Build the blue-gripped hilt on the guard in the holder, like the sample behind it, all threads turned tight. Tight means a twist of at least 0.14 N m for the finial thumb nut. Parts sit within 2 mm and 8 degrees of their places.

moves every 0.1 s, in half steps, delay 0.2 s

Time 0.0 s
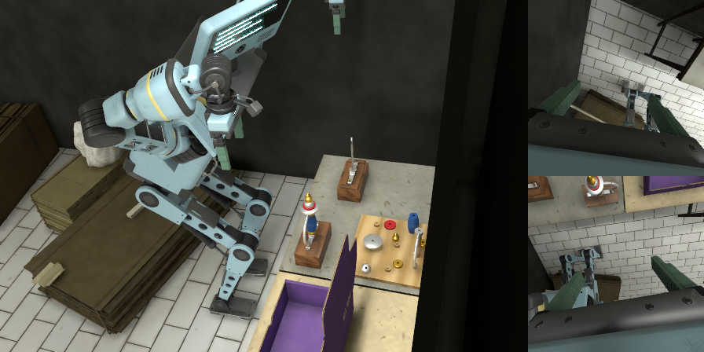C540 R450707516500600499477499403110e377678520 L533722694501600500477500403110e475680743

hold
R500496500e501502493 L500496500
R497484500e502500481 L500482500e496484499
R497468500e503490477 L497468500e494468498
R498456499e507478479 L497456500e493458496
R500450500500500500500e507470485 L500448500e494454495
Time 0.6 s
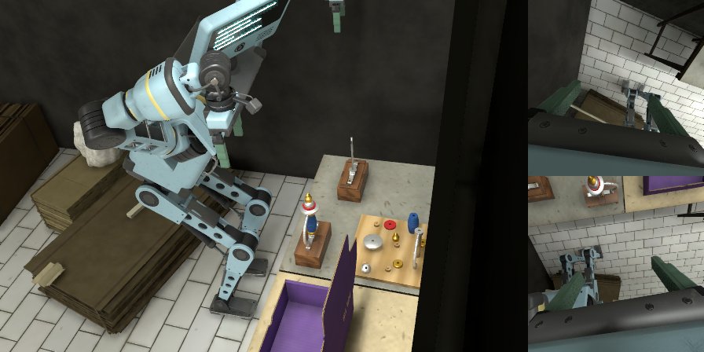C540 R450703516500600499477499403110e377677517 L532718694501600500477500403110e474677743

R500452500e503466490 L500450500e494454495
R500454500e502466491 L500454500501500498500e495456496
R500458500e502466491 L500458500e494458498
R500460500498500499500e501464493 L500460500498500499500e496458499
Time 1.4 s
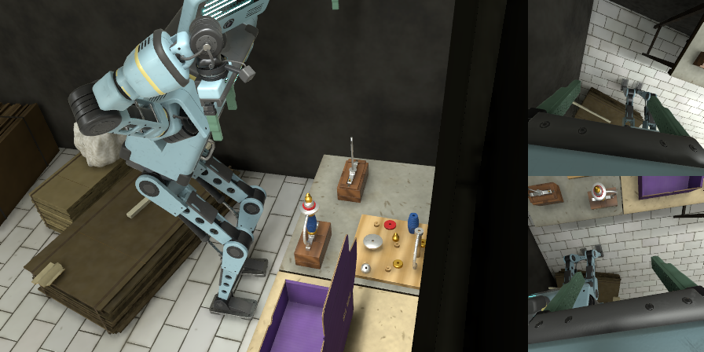C540 R449683516501600499477499403110e379662513 L532697694502600499477500403110e472657741

R503474500e502468488 L503476500e501462498
R503490500e502484488 L503492500e503478500
R503500500e504498493
hold
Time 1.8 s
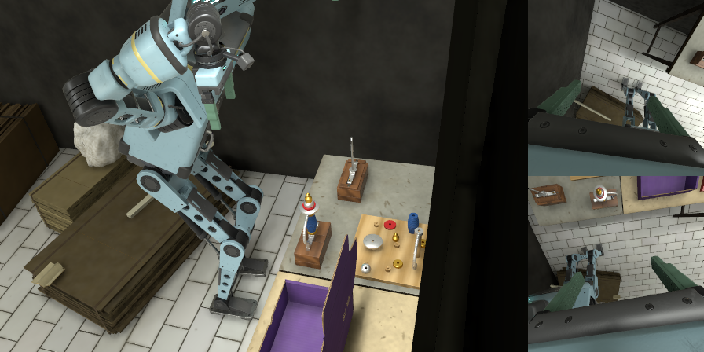C540 R450678516500600499477499403110e379655511 L533692693502600500477500403110e472650740

R500498500500500500500 L500496500500500500500
hold
hold
B500499500
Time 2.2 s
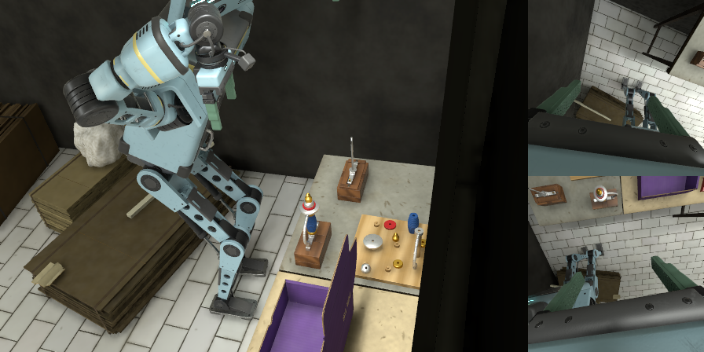C540 R450678516500600499477499403110e380656511 L533693694501600500477500403110e472650740

B501497500
R498498499 B501494500
B501491500
B502488500
R498500499 B502486500
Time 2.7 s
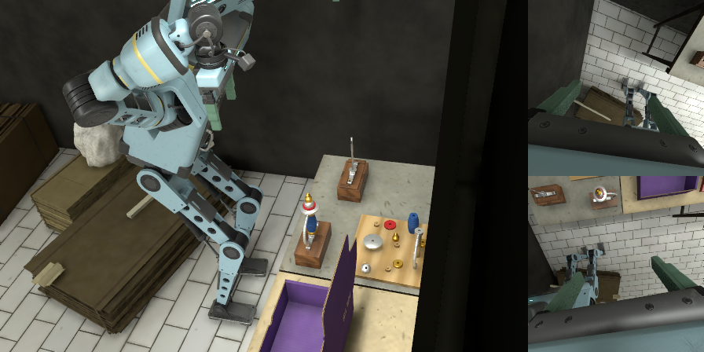C540 R450678515500600499477499403110e380656509 L533693692501600500477500403110e472650738

B503483500
B503481500
B503478500
B504476500
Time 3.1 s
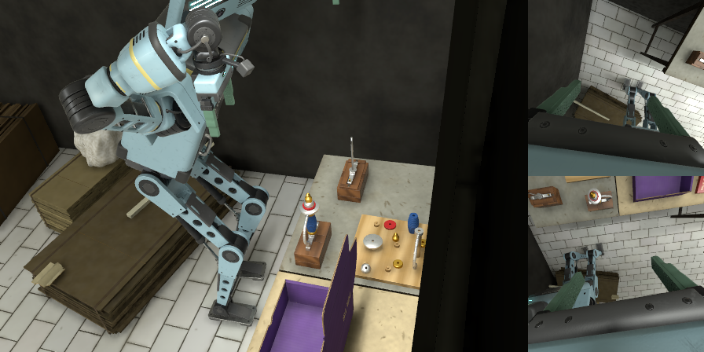C540 R449678508500600499477499403110e379656501 L532693685501600500477500403110e471650731

B504474500
B504472500
B505470500
B505468499
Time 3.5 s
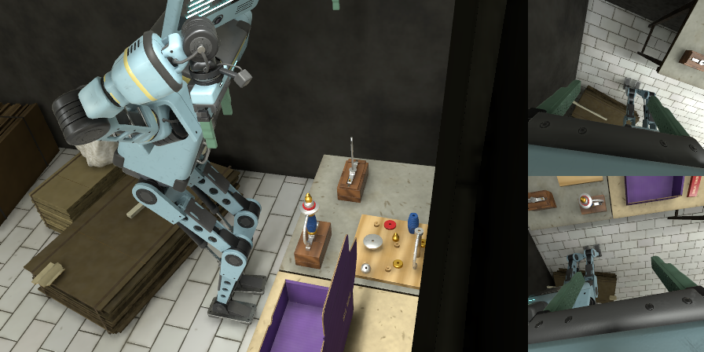C540 R449678497500600499477499403110e378656490 L531693674501600500477500403110e470650719

B505467499
B506465500
B506464500
B506463500
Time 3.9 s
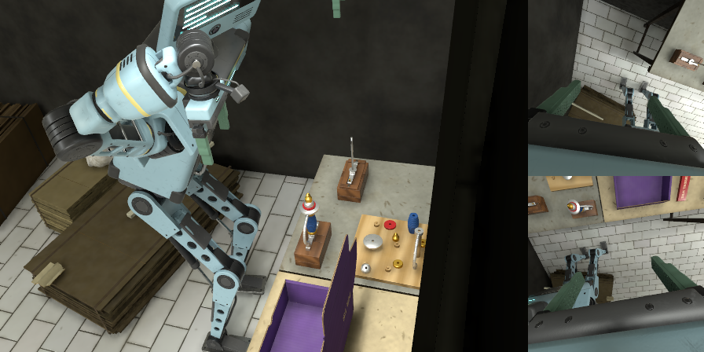C540 R447678483500600499477499403110e377656476 L530692660501600500477500403110e469650705

B506462500
B506461500
B506461500
B506460500
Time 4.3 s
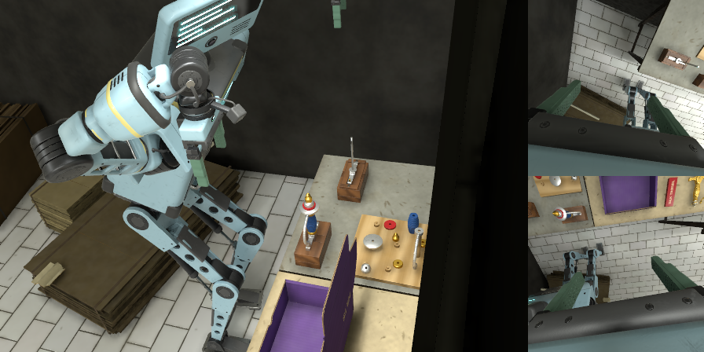C540 R446678466500600499477499403110e376656459 L529692643501600500477500403110e468650688

B507460500
B507461499
B506461499
B506460500
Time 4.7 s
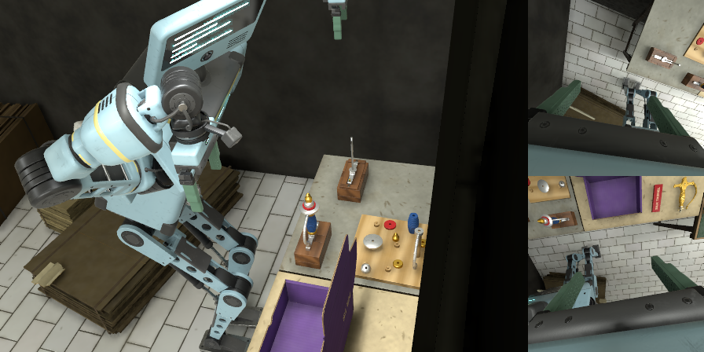C540 R444678448500600499477499403110e374656441 L527692626501600500477500403110e467650670

B506461500
B506462500
B506463500
B506464500
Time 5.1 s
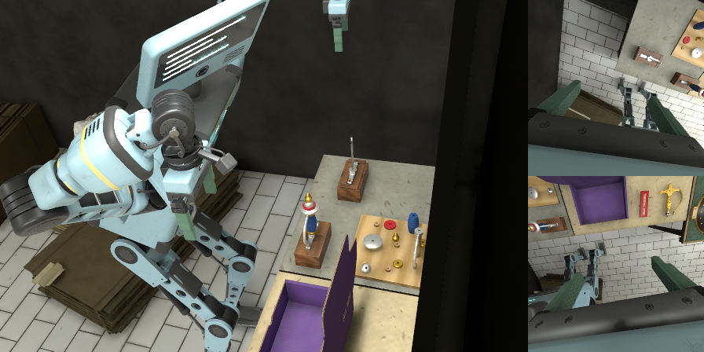C540 R443678431500600499477499403110e373656424 L526692608501600500476500403110e466650653

B505466500
B505467500
B505469500
B505470500
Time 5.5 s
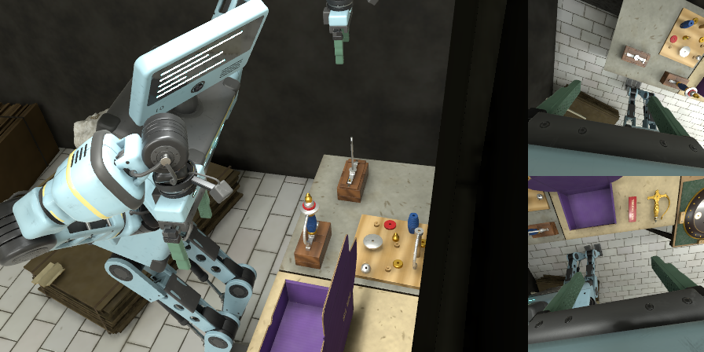C540 R442678416500600499477499403110e371656409 L525692593501600500476500403110e464650638

B504472500
B504474499
B504477499
B503480500
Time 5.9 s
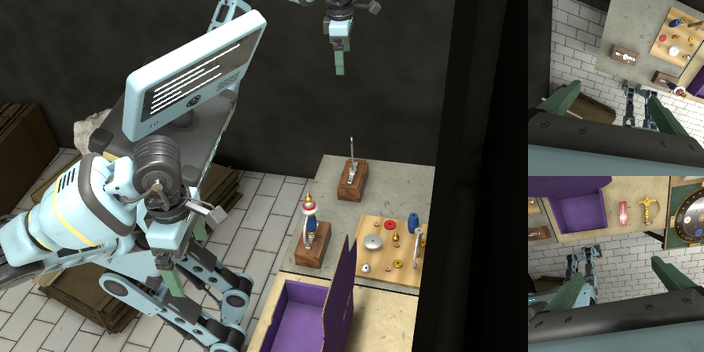C540 R441678403500600499477499403110e370656396 L524692580501600500476500403110e463650625

B503482500
B503484500
B502486500
B502489500
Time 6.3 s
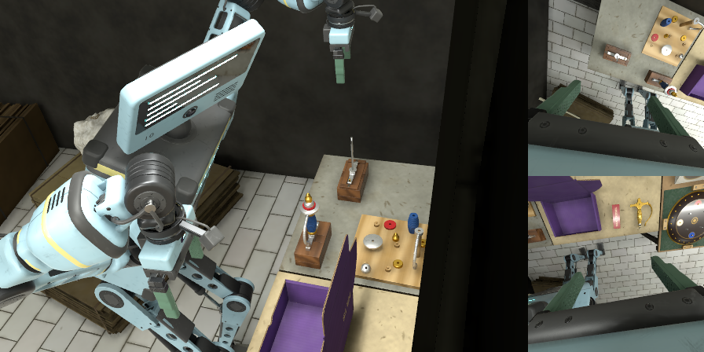C540 R440678394500600499477499403110e370656388 L523692571501600500476500403110e463650617

B501492500
B501494500
hold
hold
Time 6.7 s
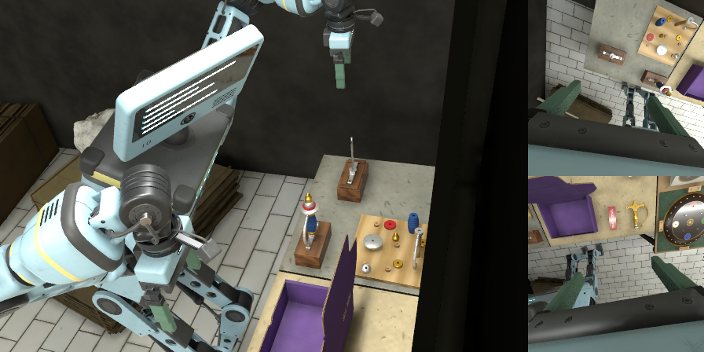C540 R439678389500600499477499403110e369656384 L523692566501600500476500403110e462650613

hold
hold
hold
L500500503
